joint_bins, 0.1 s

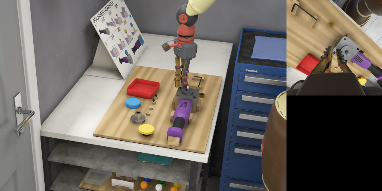R joints 14 10 31 100 0 39 130, 530 -125 95, 0 0 -100, -58 81 0, 14. Torso joints 258. Base. Camera 385 1549 943, 15 -87 -48, -98 -19 2

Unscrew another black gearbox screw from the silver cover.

128 128 128 128 128 128 128 1 128 128 128 128
